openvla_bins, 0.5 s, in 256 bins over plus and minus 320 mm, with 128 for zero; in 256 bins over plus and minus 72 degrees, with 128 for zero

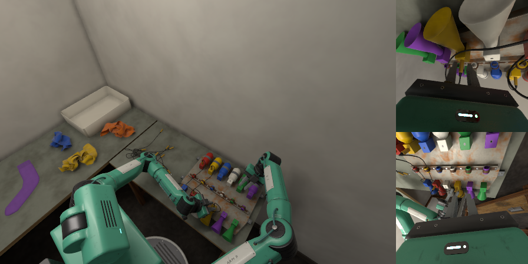R 242 284 1016, -50 70 50, 77 62 -10, 22. L 79 413 1071, 67 28 69, -34 -72 61, 24. Base. Camera 1145, 1 -65 -76

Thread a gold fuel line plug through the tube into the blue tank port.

128 128 128 128 128 128 51 114 109 105 140 130 147 55 128 128 128
